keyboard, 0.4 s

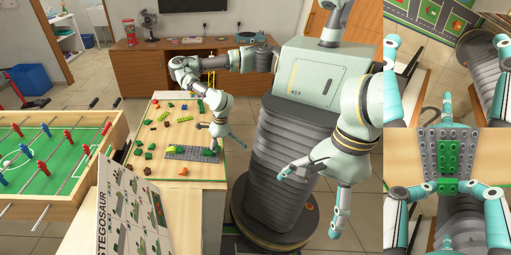R 93 644 657, 0 100 0, 62 0 79, 92, tips 0 -24 146, 21 13 146, -98 56 127. L 262 403 256, 0 100 0, -78 0 62, 142, tips 0 82 147, 71 -41 147, -71 -41 147. Base. Camera 708, -3 62 78, 100 5 0

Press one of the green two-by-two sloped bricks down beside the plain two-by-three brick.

R> d1 f1 s1 j1 x15
